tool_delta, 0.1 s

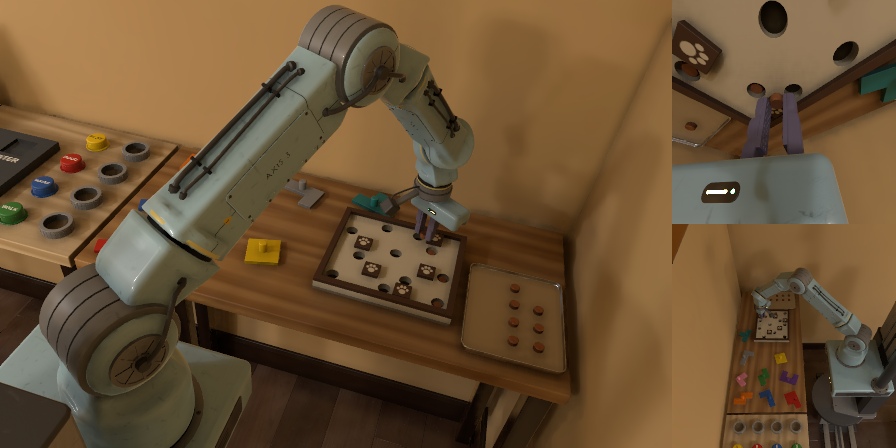R 216 672 792, -1 100 1, -68 -1 74, 15. Base. Camera 726, 5 65 76, 100 -7 0

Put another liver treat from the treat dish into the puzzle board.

R493518503500500500495 B500500500
